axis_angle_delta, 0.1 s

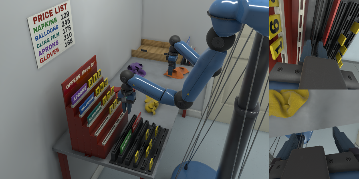R 371 -342 213, 0 0 -100, 0 -100 0, 94. L 510 177 186, 0 0 -100, -100 0 0, 18. Base. Camera 66 1286 1097, 28 -79 -54, -94 -34 1

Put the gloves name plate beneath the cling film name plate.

right position: 0.0 0.0 0.0
left position: -2.8 -0.6 -3.5; rotation: -0.64 0.75 -0.15 0.1
base: 0.0 0.0 0.0
